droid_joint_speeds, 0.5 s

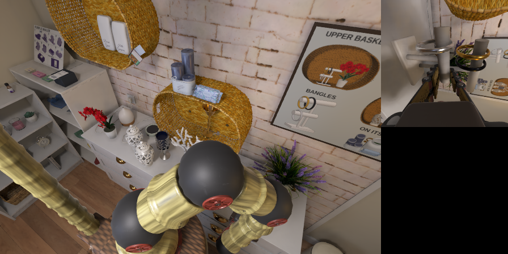R joints 55 42 83 66 -41 -86 -102, 450 -279 191, 95 -21 -23, 24 1 97, 27. Torso joints 537. Base. Camera -44 -174 1113, 63 33 -70, 46 -89 0

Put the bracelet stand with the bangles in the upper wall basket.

[-0.01, 0.00, 0.01, 0.00, 0.01, -0.01, -0.01, 0.87, 0.000, -0.018, 0.094, 0.000]
